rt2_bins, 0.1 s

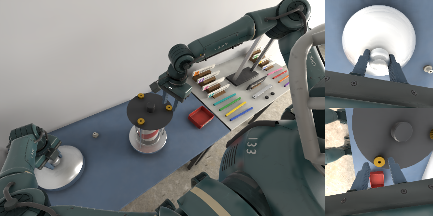R 407 22 302, 1 0 -100, 96 27 1, 40. L 522 478 88, 0 0 -100, 64 -76 0, 39. Base. Camera 122 315 766, 47 -43 -77, -56 -82 11

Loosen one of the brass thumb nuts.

0 128 127 124 128 128 128 163 128 128 128 128 128 128 187 128 128 128
